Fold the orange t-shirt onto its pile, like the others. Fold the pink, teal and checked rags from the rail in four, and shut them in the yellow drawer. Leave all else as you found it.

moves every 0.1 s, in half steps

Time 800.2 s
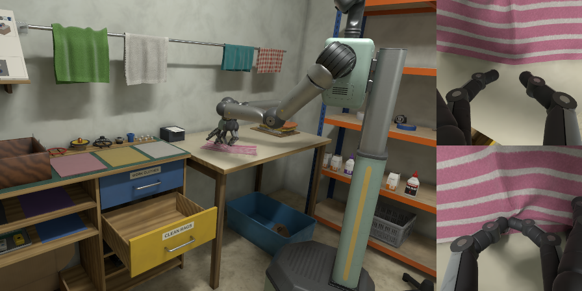C517 R527627682494596474403501523000t500490643i523584642m500505644r477587641e609556658 L519613648502596527596506473027t500523645i523397629m500478647r477398629e571561572

Ri500495502
Ri500494503
R504496498500500500500
R504494498
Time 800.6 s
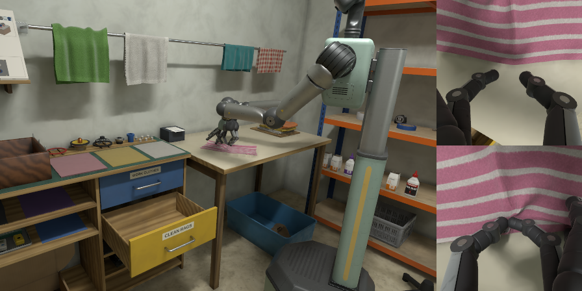C517 R527627682494596474403500523000t500490643i523578645m500505644r477584642e609556658 L519613648502596527596506473027t500523645i523397629m500478647r477398629e571561572

R505490497m500488495
R505484497t500507498m500490496r500496502
R504482498499500503500t500504499i500499500m500496498r500497501
R503488501t500503499i500501500m500497499
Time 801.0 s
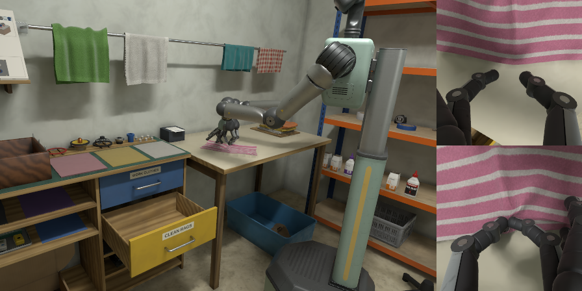C517 R528624682493596474403499523000t500490644i523577645m500506644r477580644e609557656 L519613648502596527596506473027t500523645i523397629m500478647r477398629e571561572

R502492504
R504496507i500502499
R506498511
R505498513i500501499r500501500
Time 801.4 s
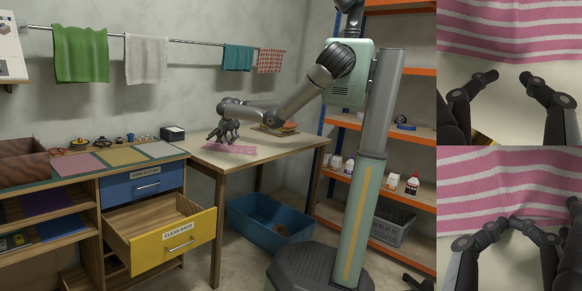C517 R528624684493596474403499523000t500490644i523579645m500506645r477579644e609557657 L519613648502596527596506473027t500523645i523397629m500478647r477398629e571561572

R504496516
R507496517
R507498517
R507498512
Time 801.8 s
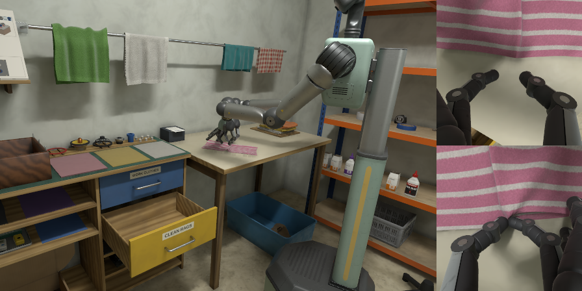C517 R529624688493596474403499523000t500490644i523580644m500506645r477580644e609556660 L519613648502596527596506473027t500523645i523397629m500478647r477398629e571561572

R505498509
hold
hold
hold
R502492499501500502500
